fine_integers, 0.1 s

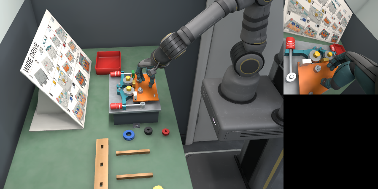R 427 35 947, -1 2 -100, 60 -80 -2, 32, tips 12 17 104, 20 61 105, 6 61 106. Base. Camera 507 832 1583, -6 -75 -66, -100 8 0
42657,3486,94728,-29665,-9839,0,3166,1247,1716,10432,2014,6143,10518,559,6141,10555,0,0,0

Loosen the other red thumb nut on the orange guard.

41471,-408,94816,-31431,774,10,3174,1261,1723,10434,2013,6148,10515,559,6135,10559,-5,5,2
